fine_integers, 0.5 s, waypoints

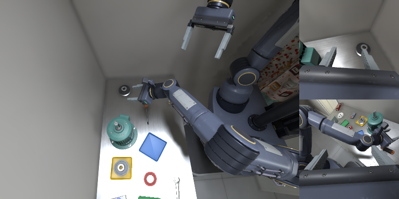R 343 -153 431, 35 66 -67, 68 -67 -29, 110. L 594 -171 142, 78 -29 -55, -35 -94 -1, 63. Camera 533 198 785, -3 -46 -89, -100 7 0
34350,-15317,43079,-23177,-8074,-8095,11000,59430,-17119,14234,25899,-4739,13901,6257

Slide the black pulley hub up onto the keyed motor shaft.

34347,-15397,43076,-23169,-8083,-8104,11000,62542,-25799,8238,26093,-3917,14319,6257
